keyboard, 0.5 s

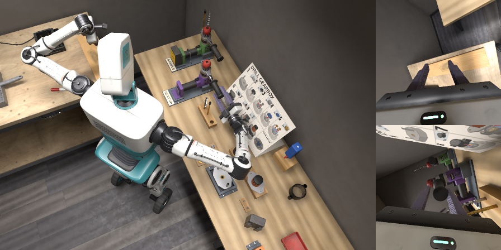R 223 1338 849, -40 -1 91, -46 87 -19, 53. L -447 1257 1127, -2 90 44, 21 43 -88, 62. Base. Camera 1506, 4 90 43, 100 -4 0

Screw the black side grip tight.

R> i23 e1 l53 x1
